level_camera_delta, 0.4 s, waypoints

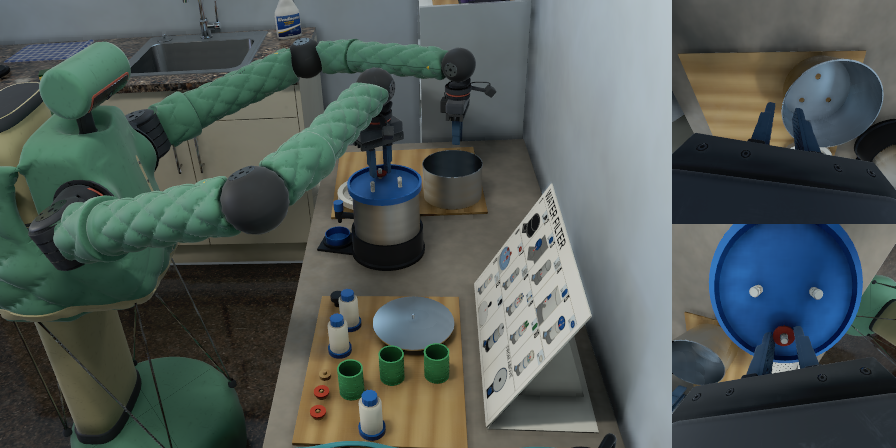R 42 776 1465, 0 100 0, -89 0 -45, 28. L 266 837 1734, -1 100 0, -31 0 -95, 26. Base. Camera 984, -4 53 85, 100 8 0

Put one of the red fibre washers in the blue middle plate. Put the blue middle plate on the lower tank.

R499510500500500500495 L500500500 B500500500
